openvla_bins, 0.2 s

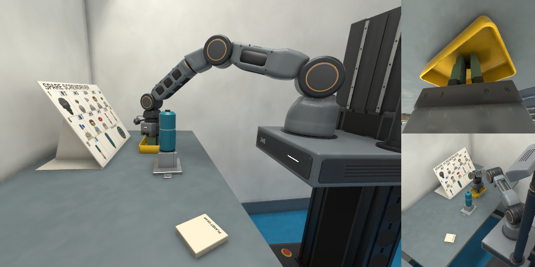R -211 49 809, -3 97 22, 36 -20 91, 13. Base. Camera 259, 4 -97 -23

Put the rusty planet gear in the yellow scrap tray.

128 128 128 128 128 128 65 128 128 128
